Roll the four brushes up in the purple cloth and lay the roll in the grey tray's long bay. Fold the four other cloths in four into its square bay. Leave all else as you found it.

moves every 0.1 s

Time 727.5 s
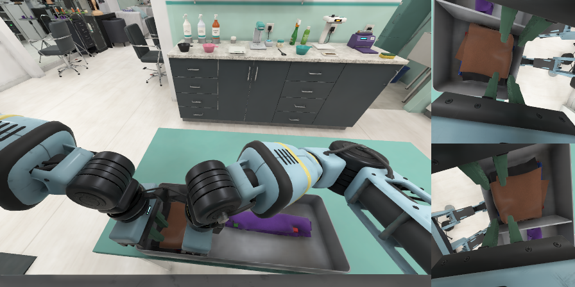C546 R487609274478597495509507599021e571570299 L467610277521597491491493401020e384526279 E500546

R500486507502500499500 L500486507502500500500
R500487508502500499500 L500488507502500500500
R500492505501500500500 L500492505
hold
hold
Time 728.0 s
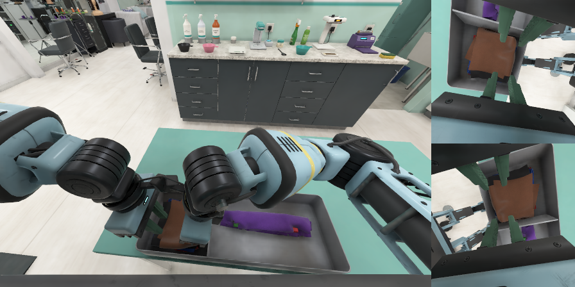C546 R487604277479598497509505599024e571567300 L467604280521598494491495401024e383524277 E500546

hold
R509496503501500499507 L495496503501500501507
R520492507501500498519 L490492508502500501519
R531487511502501498500 L485487512502501502500
R538485513502501497511 L482485515502501503511
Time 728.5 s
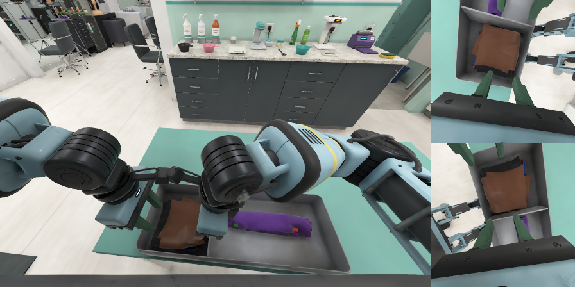C546 R497600281481598499510502600049e578564299 L462600284518598496490497401050e380523273 E500546

R542484514502500497500e539483493 L481485516502500503500
R543486513502500496510 L481486515502500503510
R543488512501500496500 L482488514502500503500
R544491511500500497509 L483490514502500503509
R545492511500500497500 L484491513501500503500e495495491
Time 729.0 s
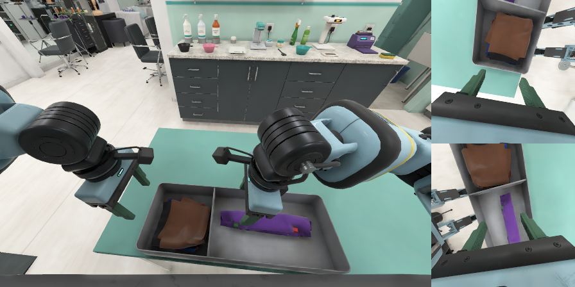C546 R521594288486599502510500600073e600558294 L452594291513599499490500400073e375522266 E500546

R545492510500500496509 L484492513500500503508
R545492510500500496500 L485492512500500503500
R545492510500500496508 L485493512501500503509
R545493509500500497500 L486493511501500503500
R545494509500500497508 L486494511500500503507
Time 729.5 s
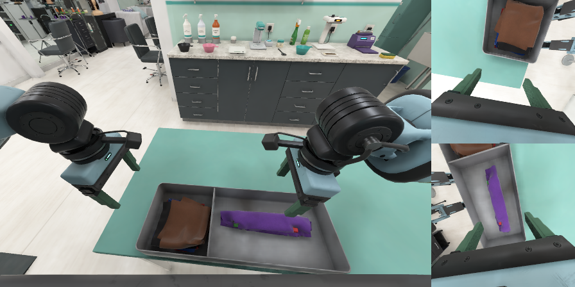C546 R545589293492600502509499600097e620554280 L444590298508600500490500400097e372521262 E500546

R545495509500500497500e531491468 L487494510500500504500
R545495509500500497506 L487495510501500504506
R546496508500500497500 L488496510501500503500
R546497506499500496504 L489497509500500503505
R542497505 L490498508
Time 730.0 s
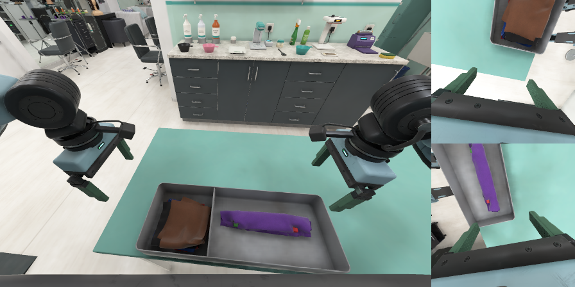C546 R569587297498600500509500600108e635551263 L437587303502600500490500400108e372520261 E500546

R536498505500501498500 L492499506500500502500
R527500504500501498500 L494499504500500502500
R518500503500500498500 L496499503
R509500501 L498500502
R503500500
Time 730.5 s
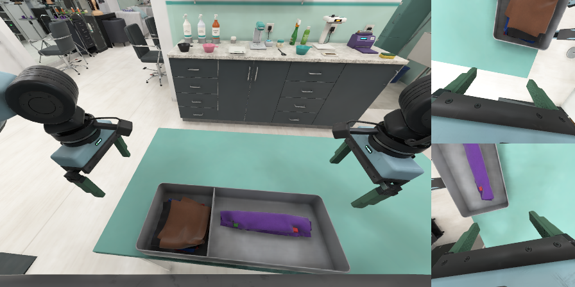C546 R580587298500600500509500600108e640550254 L435587304501600500490500400108e371520261 E500546

hold
hold
R489500498500500500496
R477500496499500501500
R465501494499500502494
R458502493500500503500e483502529
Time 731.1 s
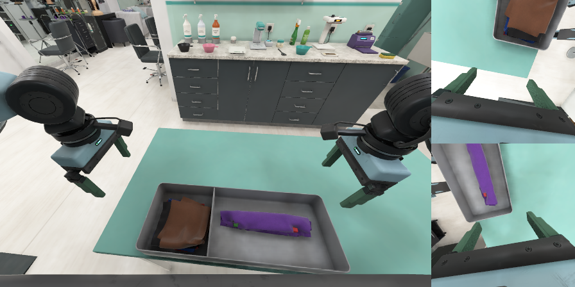C546 R571587297498600500510500600098e637551260 L435587304500600500490500400108e372521261 E500546

R454503492500500503494e478501533
R454503491499500502500e477503534
R454505490499500502494
R454506489499500502500
R455507489499500502494
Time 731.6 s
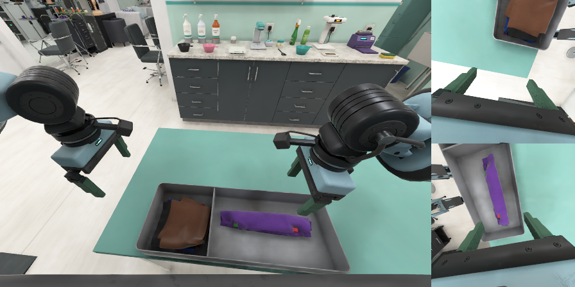C546 R547589292495600499510502600086e622553278 L435587304500600500490500400108e372520261 E500546

R455507489499500502500
R456508489499500502494
R456509489499500502500
R456509488500500502494e460504523
R456510488500499502500
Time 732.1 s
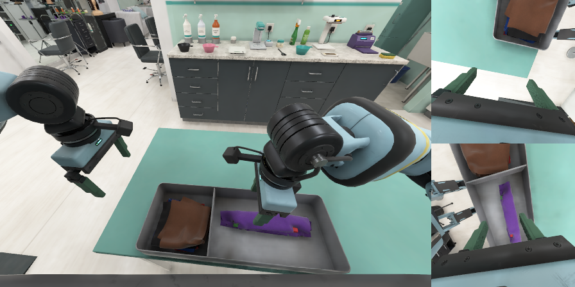C546 R523594285492600498510503599068e601557293 L435587304500600500490500400108e372520261 E500546

R457510488499499501494
R457512487
R458513486499500501494
R459515486
R462519486499500500494
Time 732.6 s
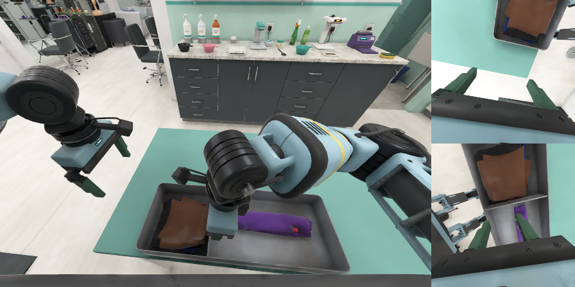C546 R500601278491600496509505599056e577561300 L435587304500600500490500400108e372520261 E500546

R466524487
R477528491500500501494
R488530495
R496526499500500501494
R499518500
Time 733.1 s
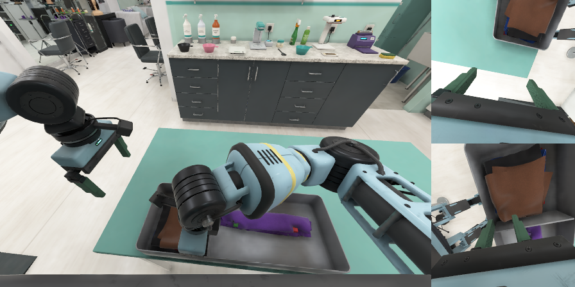C546 R489615274491599495509505599038e566569299 L435587304500600500490500400108e371520261 E500546

R500509500500500500494
R501503500
R501500500500500500494
R500500500
R500500500500500500494
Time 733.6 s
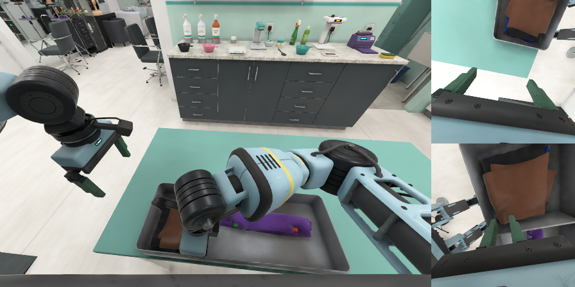C546 R489617274491599495509506599026e567571299 L435587304500600500490500400108e371521261 E500546

R500502500
R500505500500500500494
R500506500
R500506500500500500495
R500505500
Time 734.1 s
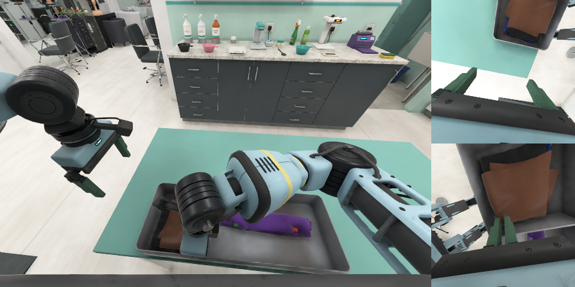C546 R489619274491599495509505599008e567572299 L435587304501600500490500400108e371521261 E500546

R500505500
R500505500
R500506500
R500506500
R500506500500500500503
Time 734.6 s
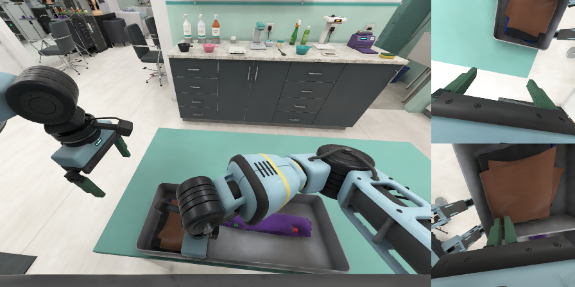C546 R489622274491599495509506599008e567573298 L435587304501600500490500400108e372521261 E500546

R500505500500500500503
R500505500500500500497
R500505500
R500506500
R500506500500501501497
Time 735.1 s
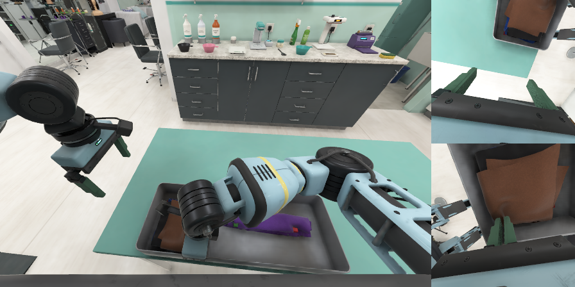C546 R489625274491599495509506599007e568575297 L435587304500600500490500400108e372521261 E500546

R500506500
R500505500500500500505
R500505500
R500506500
R500506500500500500497
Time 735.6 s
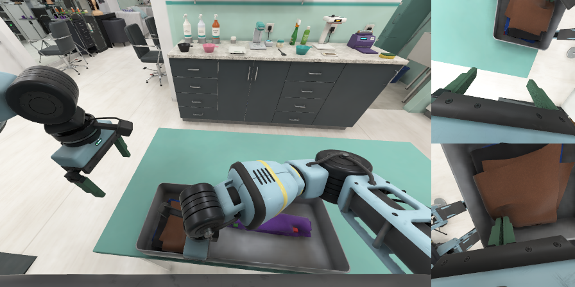C546 R489628274491599495509506599004e568576297 L435587304501600500490500400108e372521261 E500546

hold
R500502500500500500505
R500500500
hold
hold
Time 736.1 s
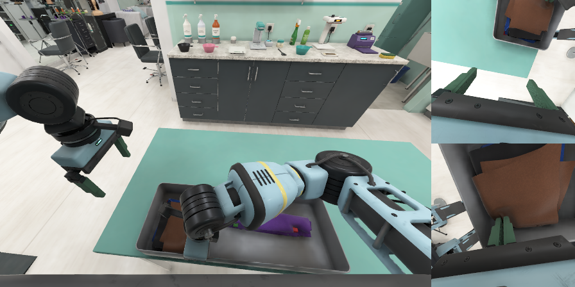C546 R489629274491599495509506599004e568577297 L435587304500600500490500400108e371521261 E500546

hold
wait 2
R499494500501500500509
R499487500501499500511
R500483500
R500484500
